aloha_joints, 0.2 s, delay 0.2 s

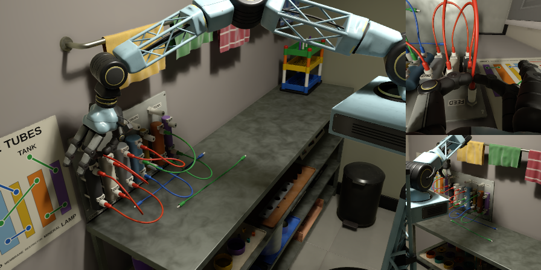R joints -22 70 56 65 -64 60 -19, 688 675 297, 18 15 -97, -14 98 13, 0, tips 0 -14 158, 30 103 172, 0 9 160, -30 103 173. Torso joints 745. Base. Camera -222 1161 867, 62 -63 -46, -73 -68 -4
[-0.391, 1.216, 0.971, 1.131, -1.114, 1.041, -0.327, 0.00, 0.000, -0.014, 0.158, 0.030, 0.103, 0.172, 0.000, 0.009, 0.160, -0.030, 0.103, 0.173, 0.745, 0.000, 0.000, 0.000]

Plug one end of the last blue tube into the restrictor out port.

[-0.379, 1.213, 0.987, 1.145, -1.129, 1.048, -0.319, 0.11, 0.000, -0.022, 0.158, 0.030, 0.124, 0.157, 0.000, 0.019, 0.160, -0.030, 0.124, 0.157, 0.745, 0.000, 0.000, 0.001]
